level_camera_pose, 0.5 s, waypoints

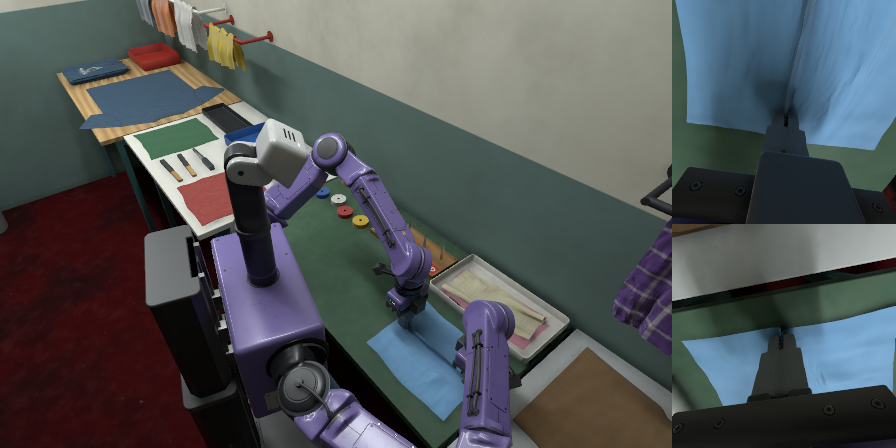R 271 870 507, 0 100 0, -80 0 -60, 3. L 147 871 673, 0 100 0, -80 0 -59, 2. Base. Camera 887, -2 63 78, 100 3 0
R568718377500600500420500440003 L537718418500600500420500441002 B500500500

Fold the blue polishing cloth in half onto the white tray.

R568711377500600500420500440005 L537711418500600500420500441002
